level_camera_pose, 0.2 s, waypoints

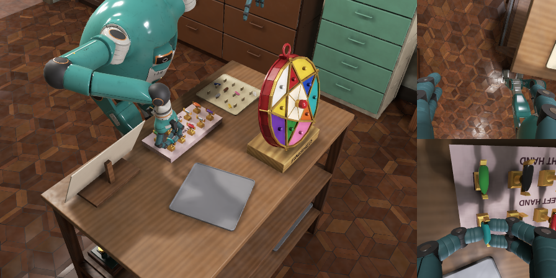R -112 1038 1086, 11 99 13, 61 -17 77, 4, tips 0 -12 129, 12 10 131, -12 9 130. L 210 879 1766, 1 100 -1, -50 0 -87, 126, tips 0 75 145, 12 -74 147, -12 -74 147. Base. Camera 1090, 1 68 73, 100 -2 0
R472760522511599513561483577004t500500500i500500500m500500500 L553720691501600499450500413126t500500500i500500500m500500500 B500500500

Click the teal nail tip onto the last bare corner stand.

R472760522511599513561483577000t500502499i500498499m500497498
